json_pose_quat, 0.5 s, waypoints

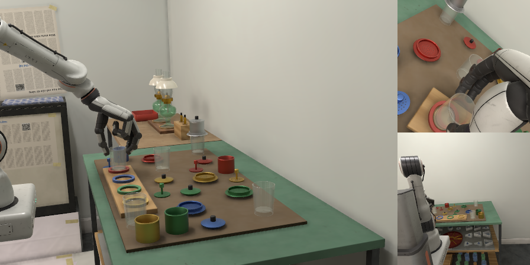R 470 172 882, -1 -2 -100, 100 6 -1, 50, tips 22 29 176, 34 101 178, 9 102 178, -14 60 80, -31 59 72. Base. Camera 307 -1441 1270, 26 94 -21, 96 -28 -3
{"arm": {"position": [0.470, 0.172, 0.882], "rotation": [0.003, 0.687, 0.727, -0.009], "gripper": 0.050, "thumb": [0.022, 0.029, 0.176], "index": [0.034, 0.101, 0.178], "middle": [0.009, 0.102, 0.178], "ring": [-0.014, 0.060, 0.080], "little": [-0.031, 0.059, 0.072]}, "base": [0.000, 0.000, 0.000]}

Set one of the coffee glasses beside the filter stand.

{"arm": {"position": [0.471, 0.174, 0.880], "rotation": [0.003, 0.687, 0.726, -0.008], "gripper": 0.036, "thumb": [0.022, 0.039, 0.175], "index": [0.033, 0.096, 0.177], "middle": [0.009, 0.097, 0.176], "ring": [-0.015, 0.060, 0.079]}}
